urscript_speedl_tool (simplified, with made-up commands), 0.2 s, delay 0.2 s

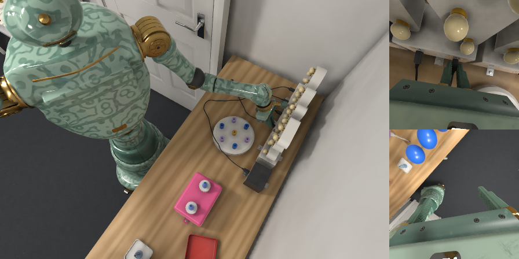R -647 633 -144, 0 100 0, -88 0 -47, 110. L 347 1054 496, 42 87 -27, -53 -1 -85, 13. Base. Camera 1102, -2 91 41, 100 2 0

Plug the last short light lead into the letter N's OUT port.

right: speedl(in_tool([0.000, 0.000, 0.000, 0.00, 0.00, 0.00]), a=5)
right: rq_move(0)
left: speedl(in_tool([0.000, 0.000, 0.000, 0.00, 0.00, 0.00]), a=5)
left: rq_move(181)
set_base([0.000, 0.000, 0.00])
